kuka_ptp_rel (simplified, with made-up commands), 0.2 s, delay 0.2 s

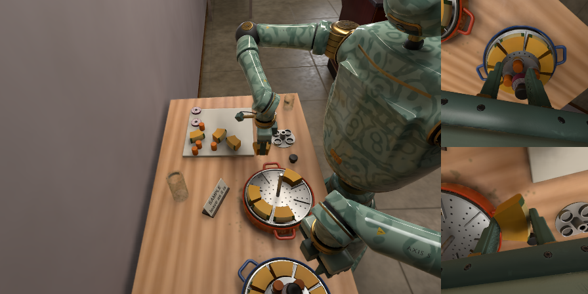R joints 95 39 -109 124 -127 89 80, 354 -147 118, 1 -1 -100, -34 -94 0, 46. L joints 119 60 -117 114 128 -96 80, 421 301 227, 0 0 -100, -3 100 0, 36. Torso joints 397. Base. Camera 648 454 867, -15 -65 -75, -95 30 -7

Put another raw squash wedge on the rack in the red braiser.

R: PTP_REL {A1 -1.30, A2 -5.61, A3 0.87, A4 -2.71, A5 -0.50, A6 0.41, A7 1.66}
R: GRIP(42.5)
L: PTP_REL {A1 0.04, A2 -0.12, A3 0.00, A4 0.04, A5 0.03, A6 -0.01, A7 0.15}
